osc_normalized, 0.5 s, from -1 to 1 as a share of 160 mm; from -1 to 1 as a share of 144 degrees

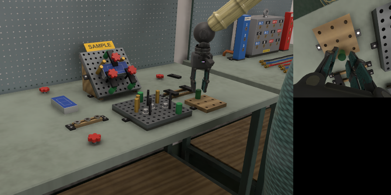R 668 -53 71, 1 -1 -100, 46 89 0, 33. Base. Camera -300 753 489, 81 -46 -36, -48 -88 3

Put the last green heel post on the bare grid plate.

[0.002, 0.001, -0.105, 0.000, 0.000, 0.000, 0.41, 0.000, 0.000, 0.000]
